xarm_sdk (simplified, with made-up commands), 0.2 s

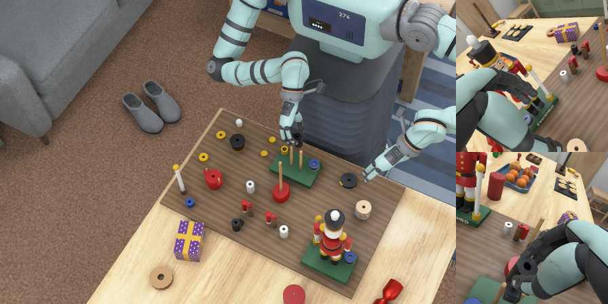R 363 12 195, 6 38 -92, 99 -16 0, 18, tips 13 23 104, 20 54 105, 5 54 106. L 396 259 260, -9 -24 -97, -94 34 0, 60, tips 13 -3 105, 20 -75 106, 6 -76 105. Base. Camera 1242 452 1755, -41 -32 -85, -50 86 -9
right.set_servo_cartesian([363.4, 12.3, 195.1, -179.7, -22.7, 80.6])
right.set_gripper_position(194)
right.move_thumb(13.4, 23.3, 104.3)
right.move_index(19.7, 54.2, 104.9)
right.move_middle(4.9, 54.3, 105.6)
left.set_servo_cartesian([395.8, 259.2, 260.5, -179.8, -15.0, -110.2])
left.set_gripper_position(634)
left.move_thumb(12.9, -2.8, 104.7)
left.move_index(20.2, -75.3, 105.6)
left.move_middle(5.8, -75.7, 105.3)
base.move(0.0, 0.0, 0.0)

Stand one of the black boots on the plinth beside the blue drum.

right.set_servo_cartesian([366.1, -6.5, 192.6, -179.9, -22.3, 75.7])
right.set_gripper_position(41)
right.move_thumb(13.4, 34.1, 101.4)
right.move_index(18.9, 50.9, 104.7)
right.move_middle(4.7, 47.6, 103.3)
left.set_servo_cartesian([395.6, 259.4, 260.5, -179.8, -15.0, -110.2])
left.set_gripper_position(635)
left.move_thumb(13.0, -2.8, 104.7)
left.move_index(20.2, -75.5, 105.6)
left.move_middle(5.8, -76.5, 105.2)
base.move(0.1, 0.2, 0.0)
